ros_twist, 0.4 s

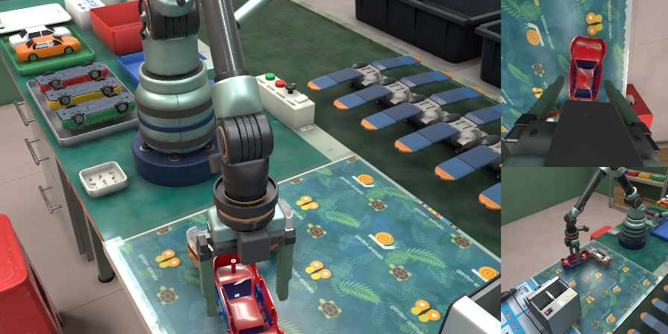R 403 -94 63, -1 0 -100, -26 -97 0, 80. Camera 799 -322 581, -70 42 -58, 51 86 -1

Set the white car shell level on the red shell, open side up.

twist: {linear: {x: -0.039, y: 0.020, z: 0.083}, angular: {x: 0.00, y: -0.01, z: 0.44}}
gripper: {position: 0.080}
